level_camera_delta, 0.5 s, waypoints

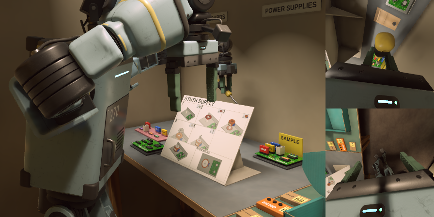R 60 124 680, 0 100 0, -69 0 -73, 110. L 281 239 1526, 3 100 -7, 79 2 61, 30. Base. Camera 518, -1 20 98, 100 5 0

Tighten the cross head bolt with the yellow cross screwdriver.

R500500500 L439547669556509541470 B500500500
